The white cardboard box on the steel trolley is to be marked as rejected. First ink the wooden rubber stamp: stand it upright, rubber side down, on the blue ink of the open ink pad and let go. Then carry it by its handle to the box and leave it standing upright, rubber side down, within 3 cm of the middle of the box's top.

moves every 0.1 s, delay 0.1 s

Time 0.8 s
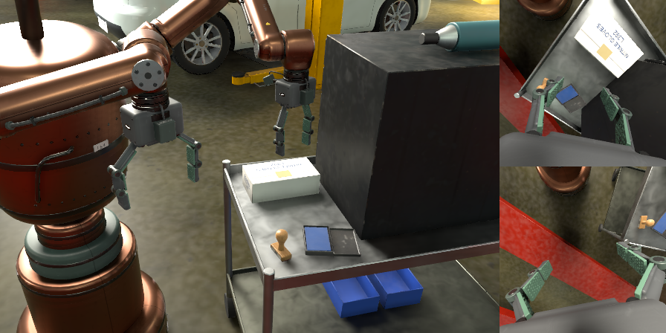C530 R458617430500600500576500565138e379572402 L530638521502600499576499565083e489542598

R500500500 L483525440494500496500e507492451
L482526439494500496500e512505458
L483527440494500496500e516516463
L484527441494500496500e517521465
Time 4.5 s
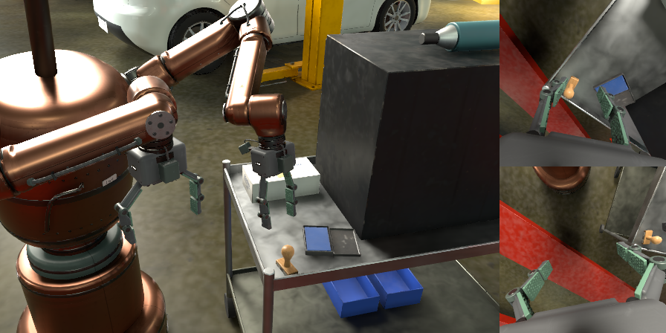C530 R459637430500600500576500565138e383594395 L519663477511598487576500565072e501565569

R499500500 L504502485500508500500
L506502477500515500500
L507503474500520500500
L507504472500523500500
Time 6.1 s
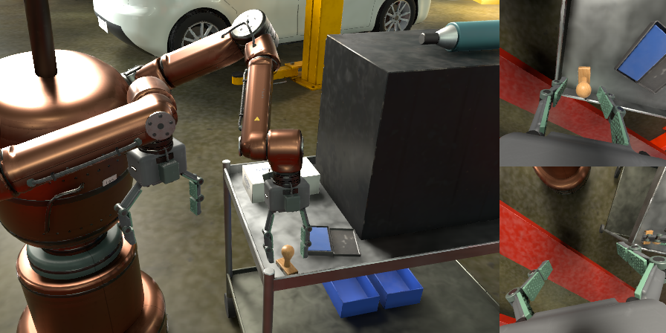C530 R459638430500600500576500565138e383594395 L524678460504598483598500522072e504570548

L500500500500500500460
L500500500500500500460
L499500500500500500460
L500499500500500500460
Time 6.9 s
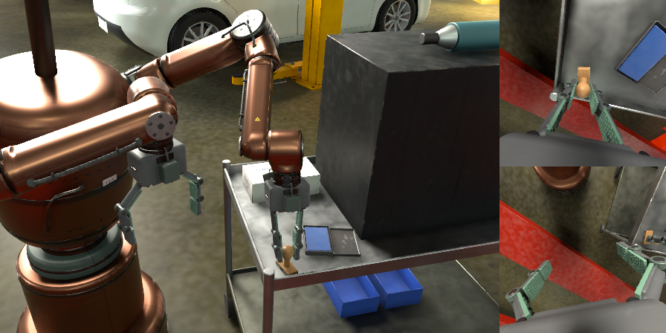C530 R459638430500600500576500565138e383594395 L524678460504599483598500522029e504570548

hold
hold
hold
hold
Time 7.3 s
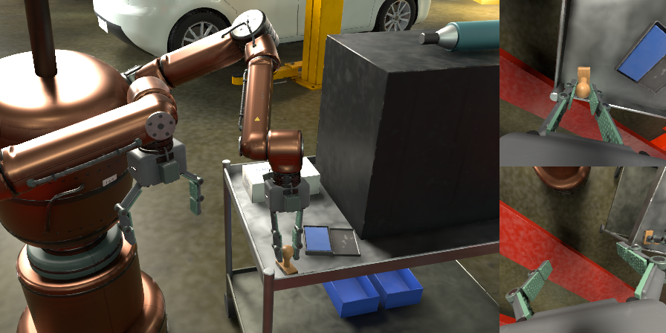C530 R459638430500600500576500565138e383594395 L524678460504599483598500522028e504570548

L500492501
L500484501
L502475503500502500500
L504472507500505500500
L510474512500509500500
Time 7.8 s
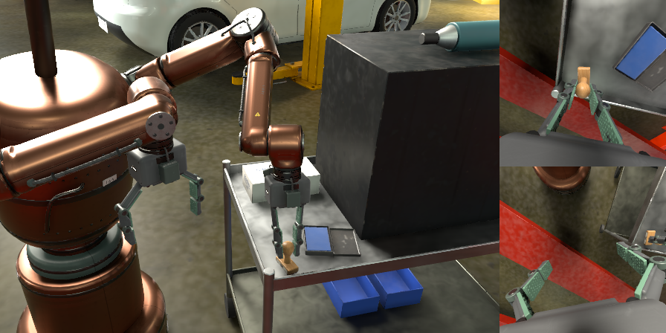C530 R459638430500600500576500565138e383594395 L524674460504598483598500522028e503569550

L515478519500512501500
L521484525500515500500
L525489530500518500500
L529494536500520500500
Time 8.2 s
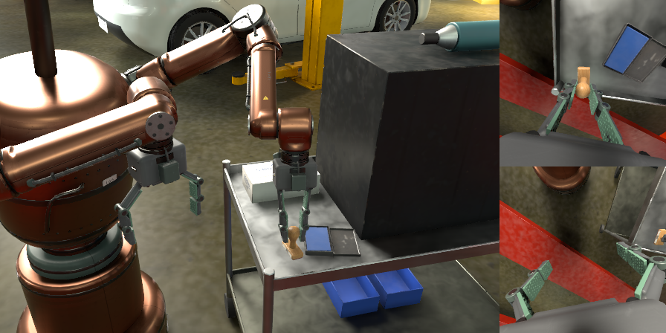C530 R459638430500600500576500565138e383594395 L528667465502598482600500510028e504569557

L531498539501522500500
L532502540501522500500
L530506537501520500500
L525510530500515500500
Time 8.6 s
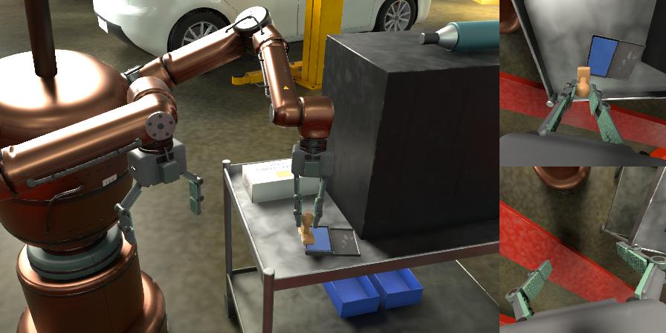C530 R459638430500600500576500565138e383594395 L538665478497598483599500485028e505572567

L519514523500509500500
L511517514e501503502
L506516507
L502511503
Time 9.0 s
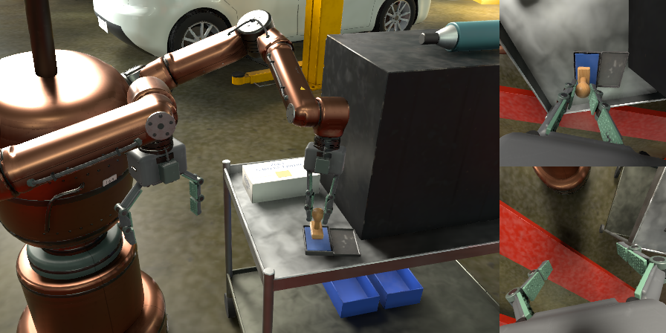C530 R459638430500600500576500565138e383594395 L546670486494598483596501472028e506575570

L500505501500500499500
hold
hold
hold
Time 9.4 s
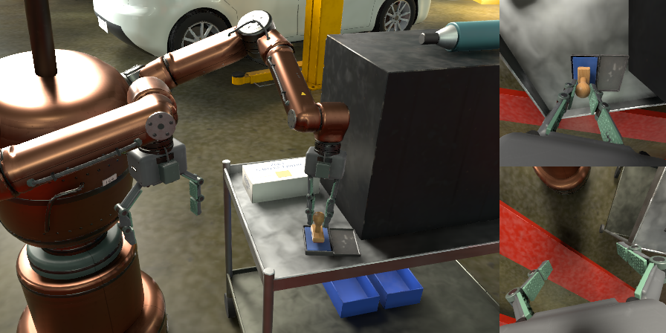C530 R459638430500600500576500565138e383594395 L546673487495598483596500472028e506575570

hold
L500501500
L500503500
L499505500
L499505500
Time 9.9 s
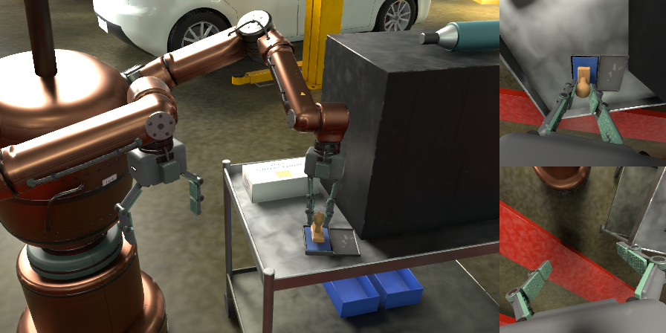C530 R459638430500600500576500565138e383594395 L546673487495598483596500472028e506575570

L499505500
L500504500
L500504500
L500499500
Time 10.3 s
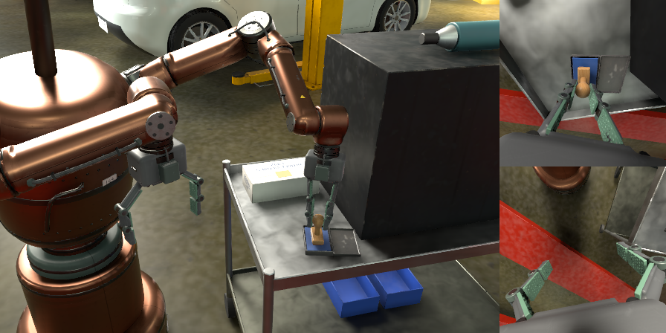C530 R459638430500600500576500565138e383594395 L546675487495598483596500472028e507575569

hold
hold
hold
hold
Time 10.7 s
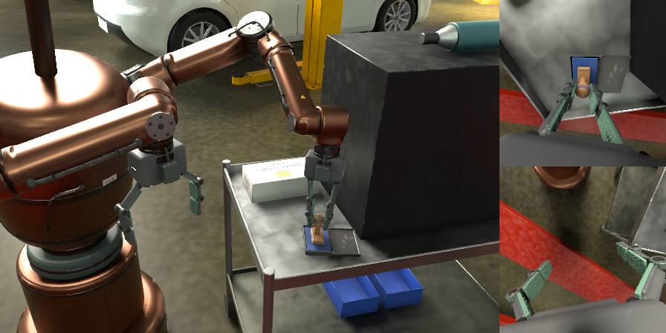C530 R459638430500600500576500565138e383594395 L546675487495598483596500472028e506575569

hold
L500500500500500500540
L500500500500500500540
L500500500500500500540
L499499500500500500540
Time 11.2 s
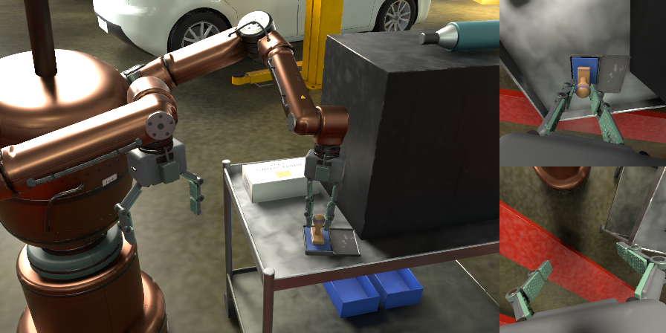C530 R459638430500600500576500565138e383594395 L546675487495598483596500472037e507575569

L499499501500500500540
L499499501500500500536
hold
hold
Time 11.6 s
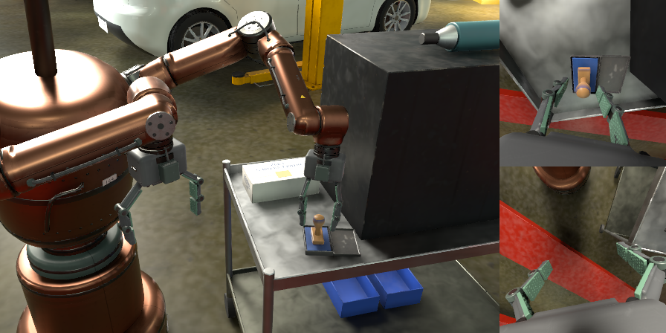C530 R459638430500600500576500565138e383594395 L546675487495598483596500472072e506575569

hold
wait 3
L500500500500500500460
L500500500500500500460
L500500500500500500460
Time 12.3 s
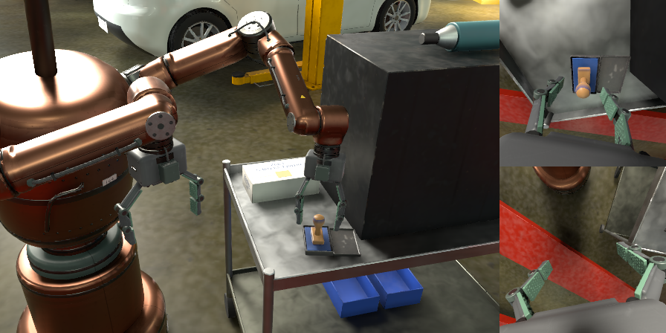C530 R459638430500600500576500565138e383594395 L546675487495598483596500472085e506575569

L499499500500500500460
L499499500500500500460
L499499500500500500460
L500499500500500500460
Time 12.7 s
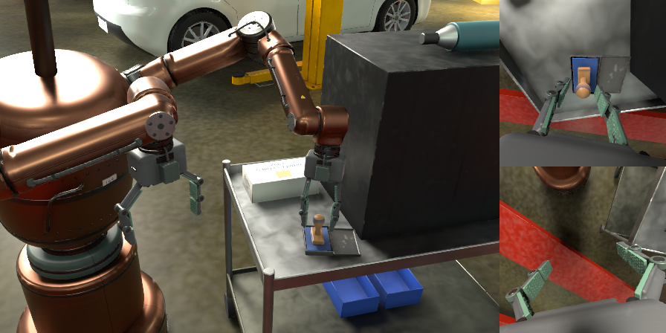C530 R459638430500600500576500565138e383594395 L546675487495598483596500472054e506575569

L500499500500500500460
L500500500500500500463
hold
hold
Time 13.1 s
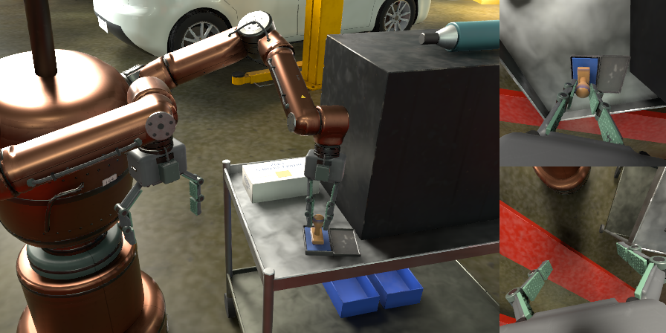C530 R459638430500600500576500565138e383594395 L546675487495598483596500472029e506575569

hold
hold
hold
hold
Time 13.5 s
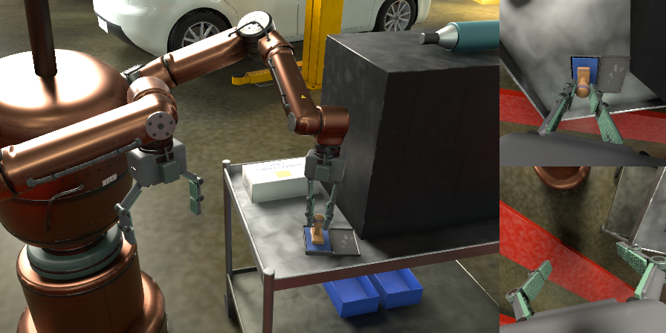C530 R459638430500600500576500565138e383594395 L546675487495598483596500472029e507575569

hold
L499492500
L499482500
L500465500
L499453502
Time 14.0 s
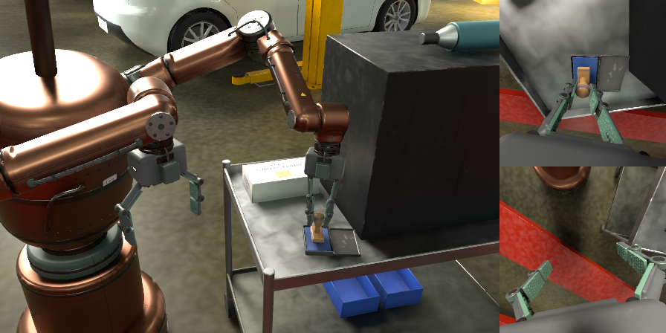C530 R459638430500600500576500565138e383594395 L546672487495598483596500472028e506575570

L498449507
L495452514
L492461524
L489470534
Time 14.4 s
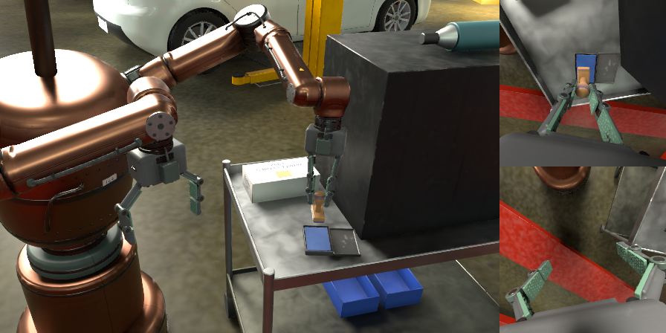C530 R459638430500600500576500565138e383594395 L545656490495598483596500472028e504572575

L486481547
L484490556
L481496563
L480499565
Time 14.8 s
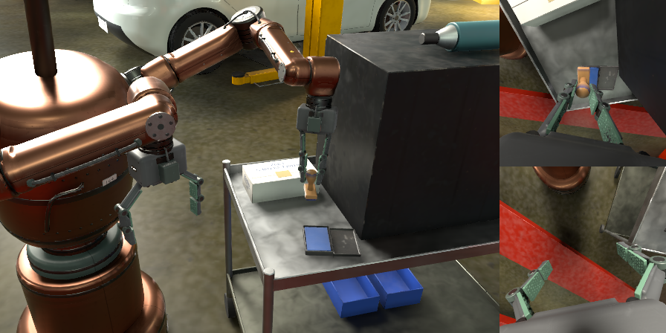C530 R459638430500600500576500565138e383594395 L541649505496598483596499472028e501575592

L479500566e480544563
L479500566
L480500567
L480501567
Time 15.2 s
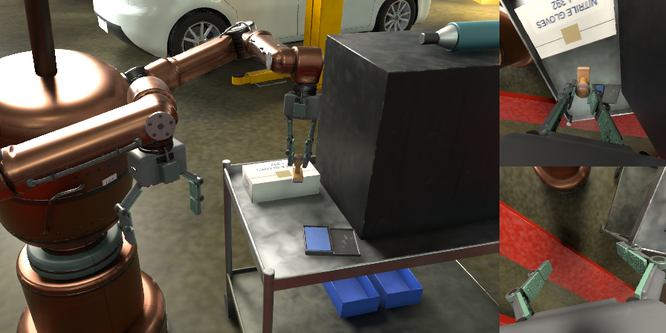C530 R459638430500600500576500565138e383594395 L534649527496598482596499472028e495590614

L481503565e466542545
L482507561e465536539
L484514551
L488520538
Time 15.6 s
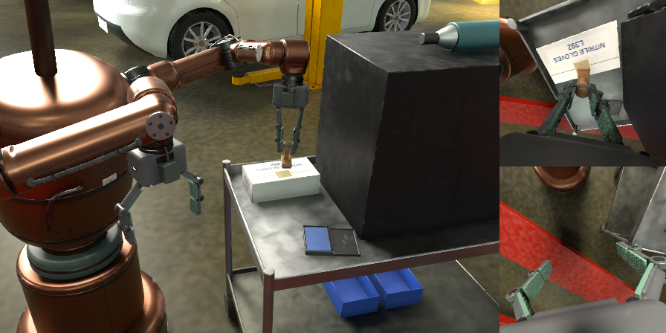C530 R459638430500600500576500565138e383594395 L527650548496598482596499472028e483605630

L493523523
L497521511
L498513504
hold
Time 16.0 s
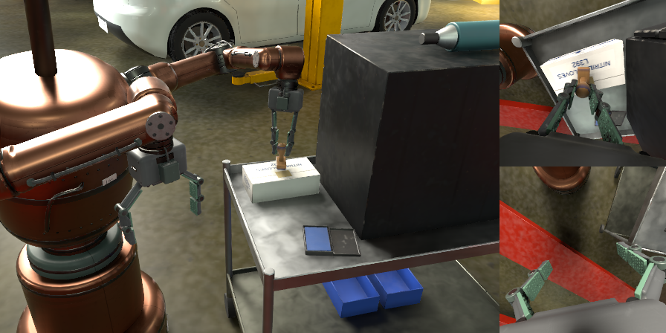C530 R459638430500600500576500565138e383594395 L525658556495598483596500472028e476612637

L499501500
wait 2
L500501500
L500503500
L500505500
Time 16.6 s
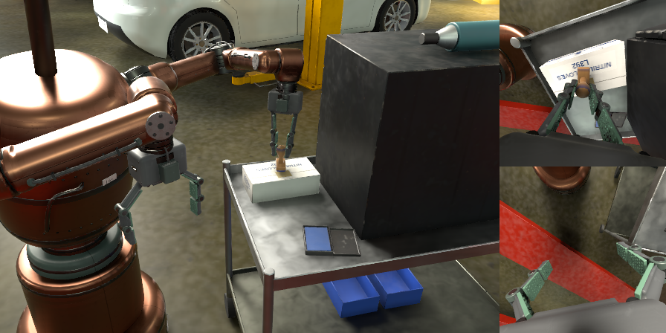C530 R459638430500600500576500565138e383594395 L525659556495598483596500472028e476612637

L500506500
L500506500
L500505500
L499504500
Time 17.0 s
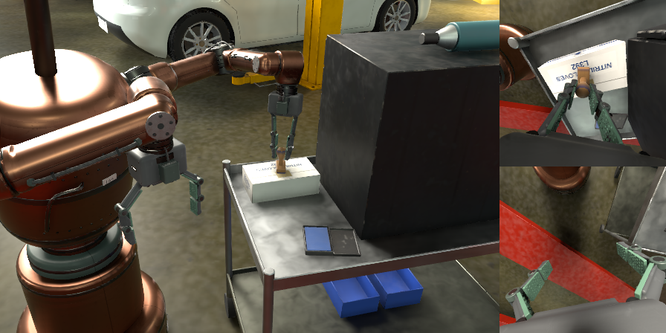C530 R459638430500600500576500565138e383594395 L525661556495598483596500472028e475612637

L499499500
hold
hold
hold
